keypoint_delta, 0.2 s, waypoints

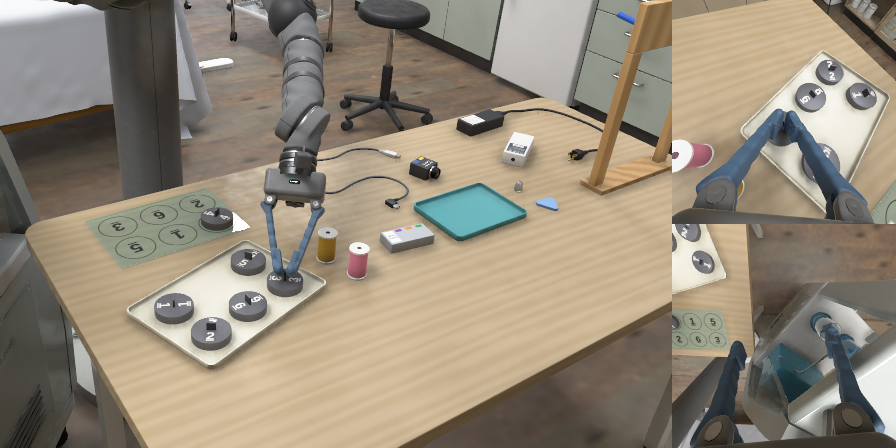R -485 461 841, 0 100 0, -67 0 -74, 124. L -34 696 960, -5 69 -72, -100 0 7, 2. Camera 739, 4 53 85, 100 -7 0

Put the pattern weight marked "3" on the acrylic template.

R500500500 L500487500505500500496500500
